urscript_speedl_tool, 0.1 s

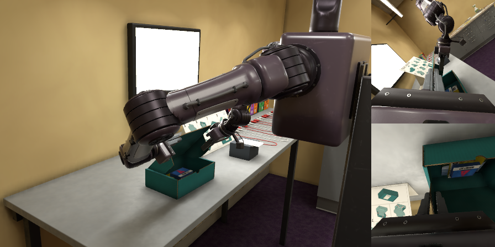R 95 419 1223, -54 72 42, -63 -2 -78, 14. L -21 333 1048, 61 0 79, 57 69 -44, 2. Base. Camera 1474, 1 25 97, 100 -3 0

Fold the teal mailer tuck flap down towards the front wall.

speedl(in_tool([0.016, -0.015, -0.154, 0.01, -0.09, 0.10]), a=5) # right
rq_move(222) # right
speedl(in_tool([0.000, 0.000, 0.000, 0.00, 0.00, 0.00]), a=5) # left
rq_move(255) # left
set_base([0.000, 0.000, 0.00])
